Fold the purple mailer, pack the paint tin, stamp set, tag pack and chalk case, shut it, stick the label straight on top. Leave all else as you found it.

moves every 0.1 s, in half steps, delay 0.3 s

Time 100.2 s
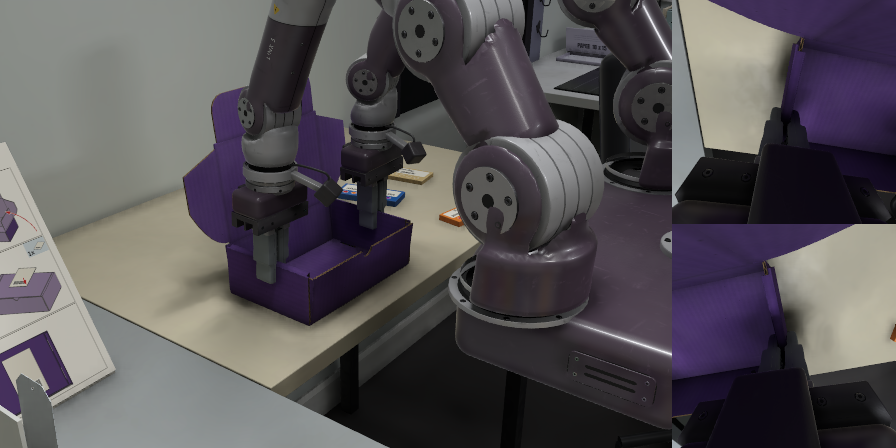C524 R514624530499600504564498577009e550510512 L479624486496600500564502577009e505510457

hold
hold
hold
R507524504499500497504 L497524494498500499504
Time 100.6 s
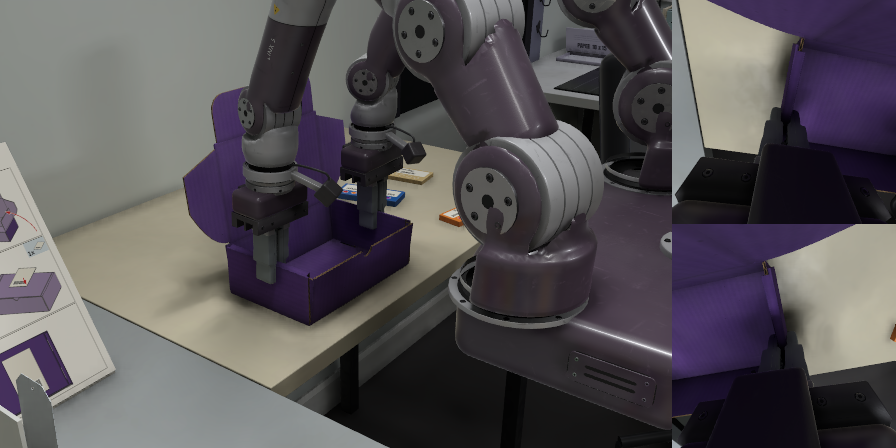C524 R514624530499600504564498577009e550510511 L479624486496600500564502577009e505510457

hold
hold
hold
hold
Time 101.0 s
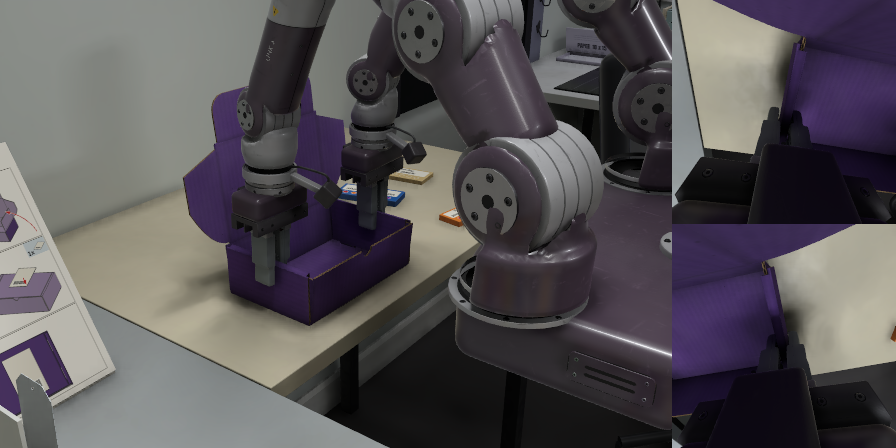C524 R514625530499600503564498577015e550510512 L479626486497600500564502577015e505510457

hold
hold
R508506507509500508500 L494504494506502510500
R509506512516500516507 L488504493512502519507
R509506512520500518500 L488504493517500523500e507490492
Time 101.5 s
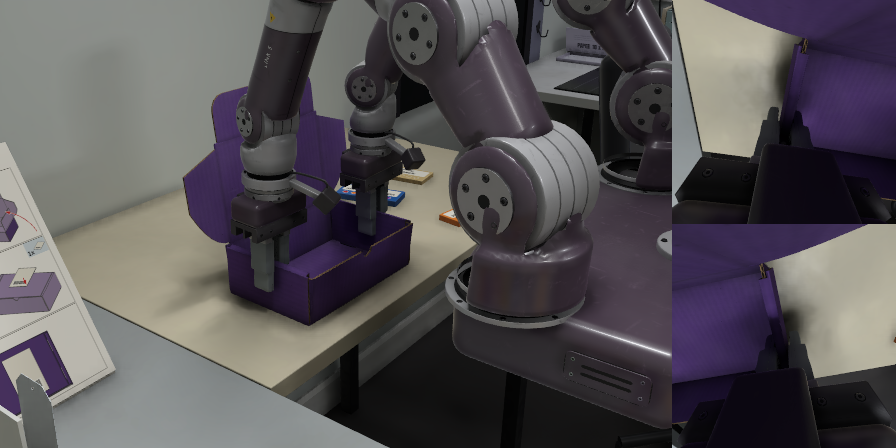C524 R514626530500600503564498577015e549511512 L478627486497600499564502577015e505511458

R502504508521498519500e505498496 L489502499517500523500e511494493
R502504505518498517500 L493502501515502522500
R501506503515498518500 L496504500514502520500
R502506504514498515500 L497504498513502517500
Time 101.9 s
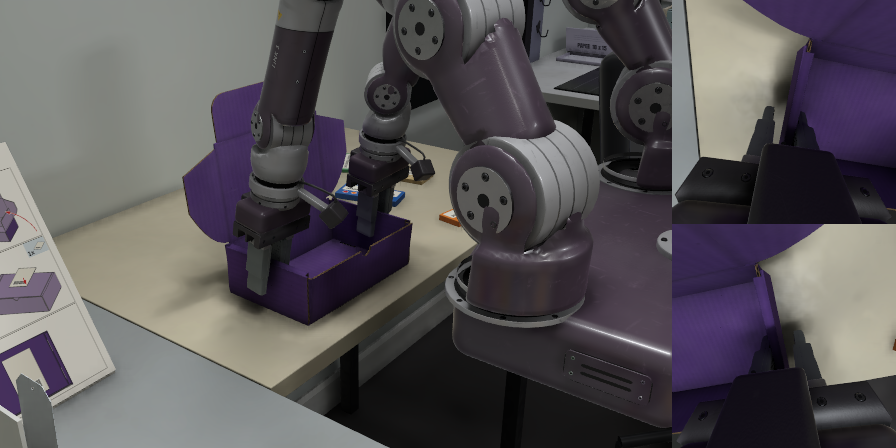C524 R514627532489598515564496576025e551510510 L476627486484598509564504577025e506509456

R504506505514498512500 L498504496512502516500
R503506506514500512500 L495506497509500517500
R502506505516500512500 L495506497509500517500
R503506506515498511500 L495506497507502516500
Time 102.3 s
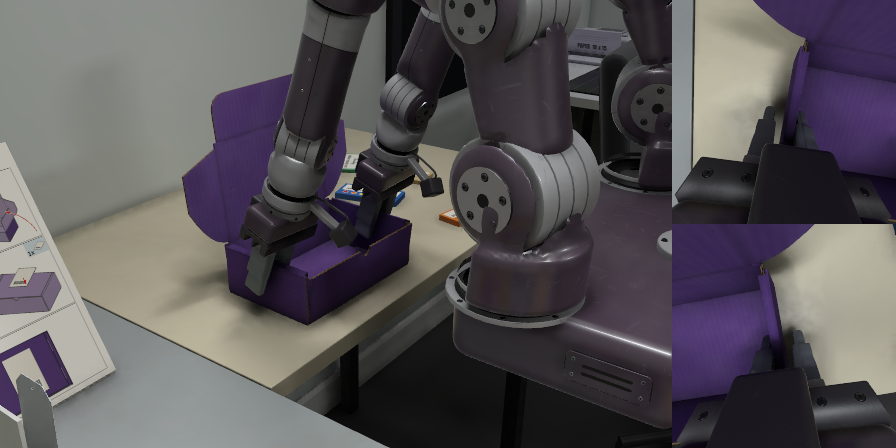C524 R513627533476594525564496577024e557512506 L476628487471594519565504576023e513513450

R503506506513498510500 L495504497507502516500
R501508507513498510500e521520491 L492506498506500513500e521528475
R501510507511500509500e501510498 L492506498506500513500e510518490
R501510507510500506500e495506502 L492508498505500512500e505512496
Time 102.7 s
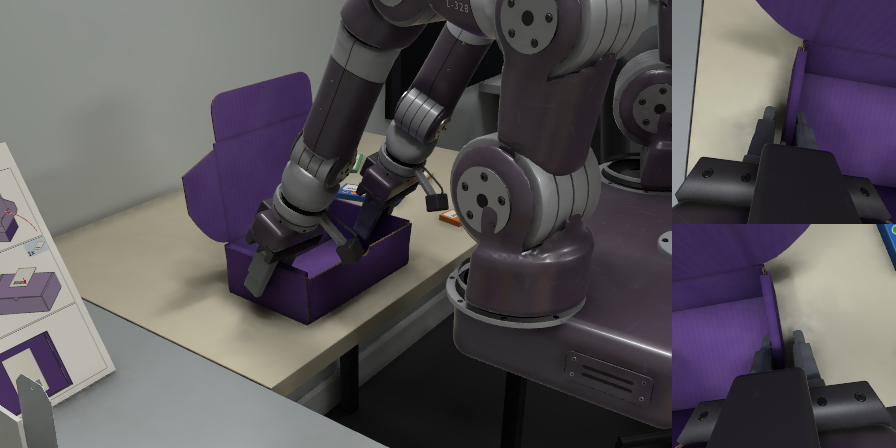C524 R512628533467588534564494577024e567519500 L475628487461588526565506576023e522521440

R502508508510498506500e497506501 L494508499505502512500e503510499
Le499506502
L495506497501500503500
R504506505
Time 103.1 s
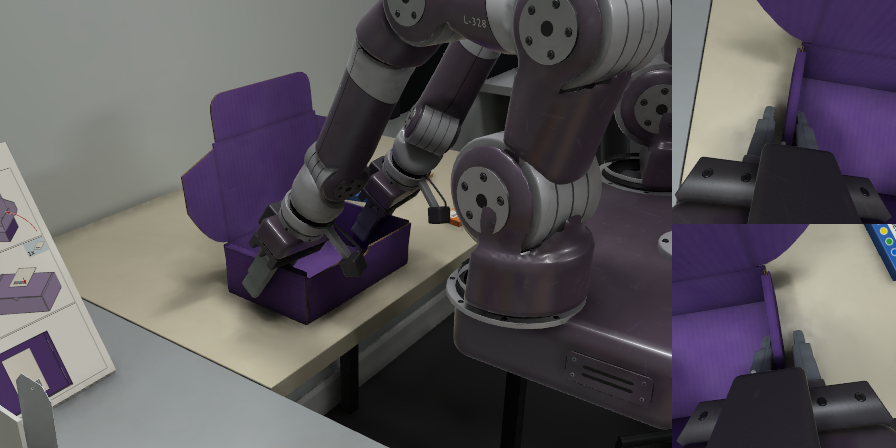C524 R511628534461583541564492576024e569522499 L474629488453583530564508576024e525525437

hold
R504508505
R503514506 L496510500
R501520507 L495518502
R501522507e485516505 L493522501
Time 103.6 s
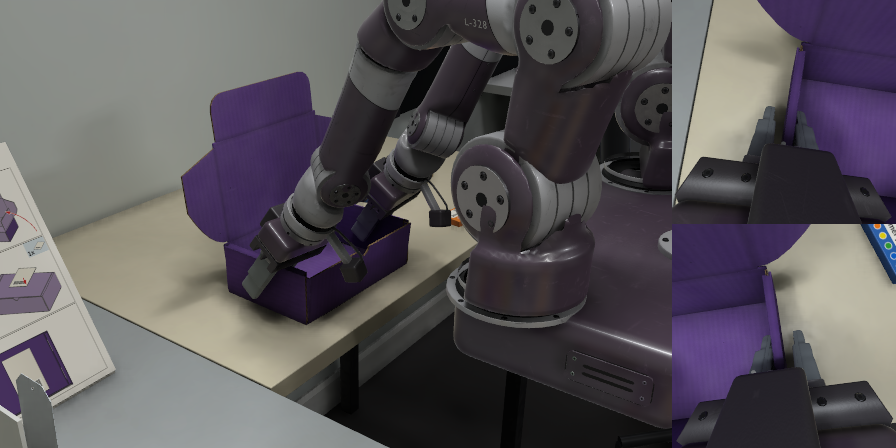C524 R511628534460582542564492577024e569522498 L474629488452582532564508576023e526526437

R501520507e485514505 L493518501e489510512
R501518507e488514505 L494518499e488506514
R501522507 L494520499
L494520499
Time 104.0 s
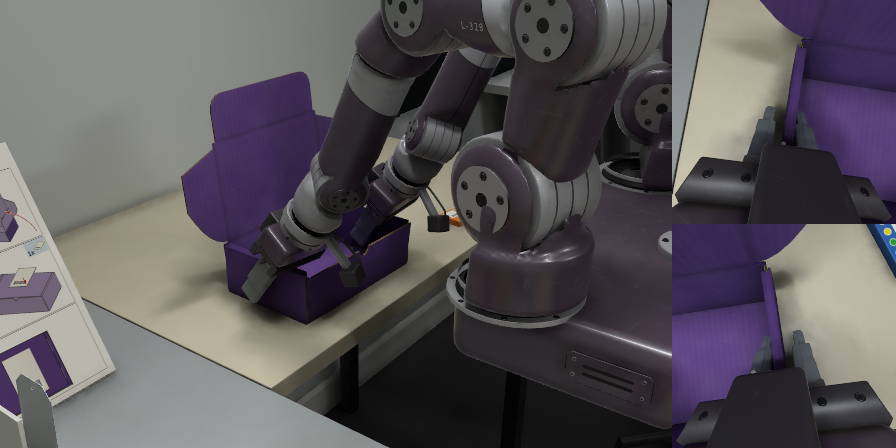C524 R511631535460582542564492577024e567524499 L473631489452582532564508576023e525528438

hold
hold
R501520507 L494520499
R501522507 L494522499
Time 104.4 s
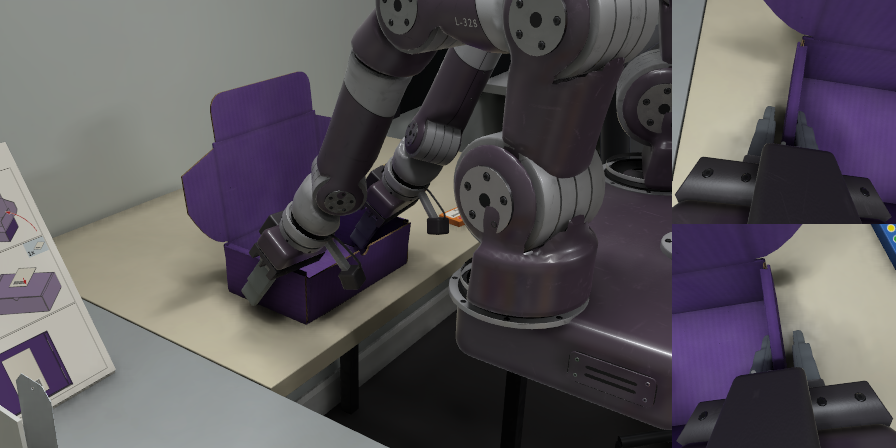C524 R511632535460582541564492577023e566525500 L473632489452582532564508576023e523527440

R501522507 L494522499
R501522507
hold
hold
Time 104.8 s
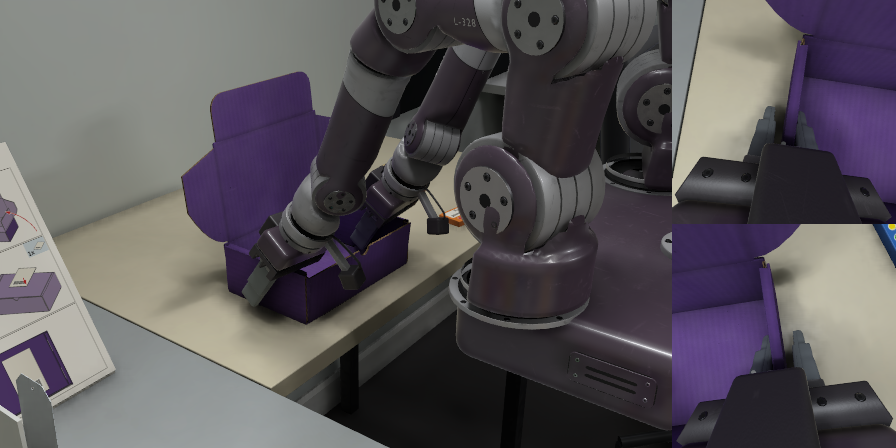C524 R511632535461583541564492577023e565525500 L473632488453582531564508576023e523527440

hold
hold
R501520507505500503500
hold
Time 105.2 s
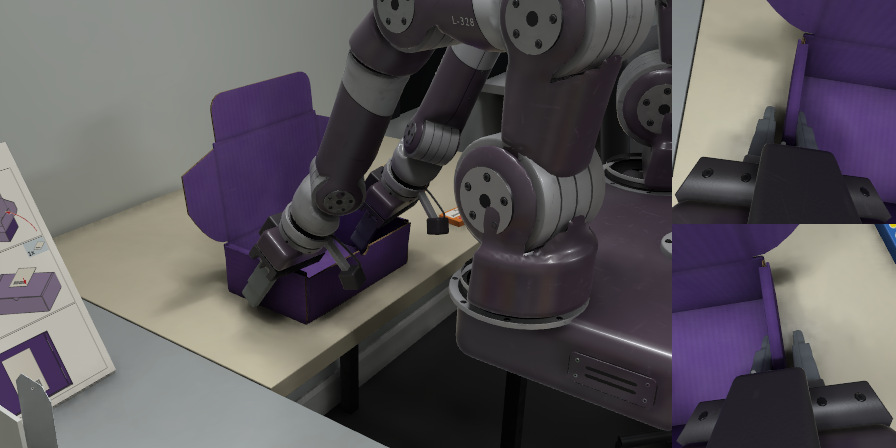C524 R511632535461583540564492577023e565525500 L474633488453583531564508576023e523527441

hold
hold
R501522507 L494522499
R502526505 L494524499
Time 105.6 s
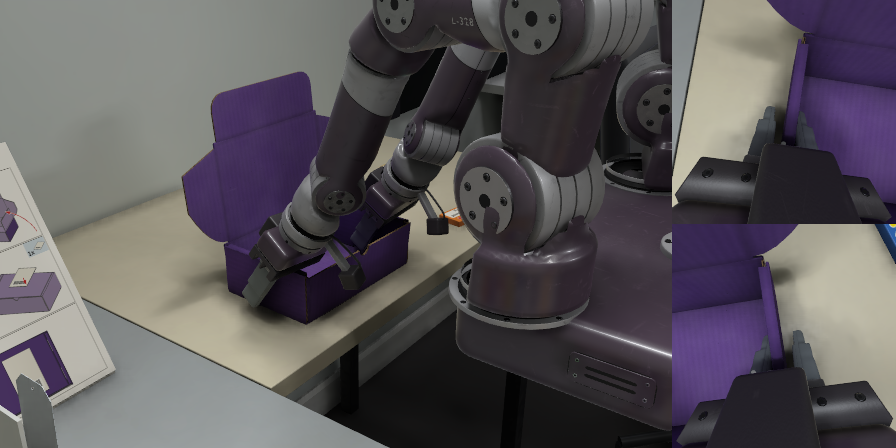C524 R511632535461583541564492576023e565525500 L474633488453583531564508576023e523527441

L494526499
hold
hold
L494524499502500505508
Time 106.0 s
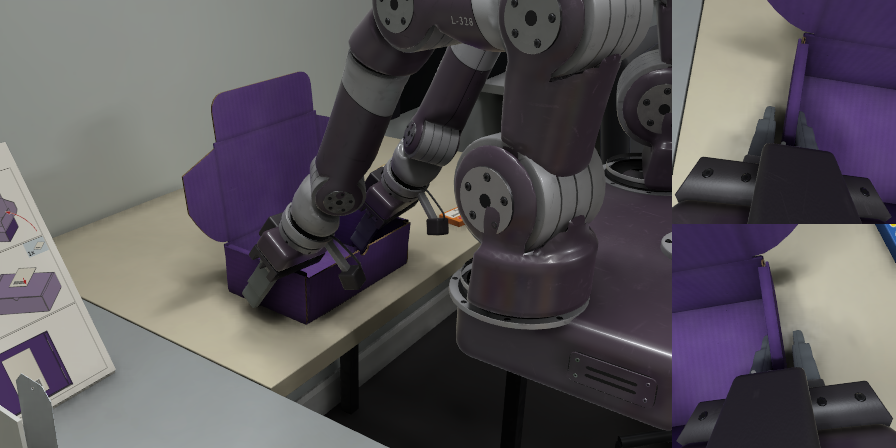C524 R511632535461583540564493576023e565525500 L474633488453583531564508576023e522527441

hold
hold
hold
L496520500
